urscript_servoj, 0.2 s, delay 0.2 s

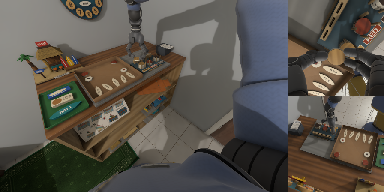R joints 125 24 -121 91 -73 31 -83, 835 -134 103, 1 1 -100, -55 -84 -1, 38, tips 0 -31 159, 15 27 158, -15 32 160. Torso joints 461. Base. Camera 133 -23 455, 65 -15 -74, -23 -97 0
servoj([2.1833, 0.4160, -2.1191, 1.5908, -1.2728, 0.5356, -1.4546])
rq_move(192)
set_thumb([0.000, -0.031, 0.159])
set_index([0.015, 0.027, 0.158])
set_middle([-0.015, 0.032, 0.160])
set_torso([0.461])
set_base([0.000, 0.000, 0.0000])

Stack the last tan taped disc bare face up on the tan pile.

servoj([2.1853, 0.4716, -2.1266, 1.6343, -1.2845, 0.5091, -1.4218])
rq_move(216)
set_thumb([0.000, -0.026, 0.156])
set_index([0.015, 0.026, 0.158])
set_middle([-0.015, 0.026, 0.158])
set_base([0.000, 0.000, -0.0002])
